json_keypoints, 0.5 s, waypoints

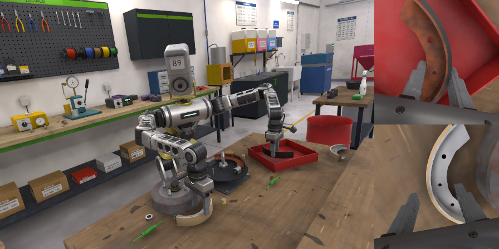R 606 -225 54, 0 0 -100, -99 -17 0, 55. L 434 306 53, 0 -1 -100, 37 -93 1, 32. Base. Camera 1226 -518 567, -88 39 -28, 43 90 -10
{"right": {"points": [605.8, -224.9, 173.8, 643.1, -218.4, 53.9, 569.3, -231.1, 53.6]}, "left": {"points": [434.1, 306.3, 173.4, 443.8, 281.7, 53.5, 424.6, 329.6, 53.3]}, "base": [0.0, 0.0, 0.000]}

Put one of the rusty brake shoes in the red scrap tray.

{"right": {"points": [605.8, -224.9, 173.4, 643.1, -218.4, 53.5, 569.3, -231.1, 53.2]}, "left": {"points": [433.8, 310.3, 145.5, 437.7, 300.5, 25.5, 430.2, 319.3, 25.4]}, "base": [0.1, 0.0, 0.000]}
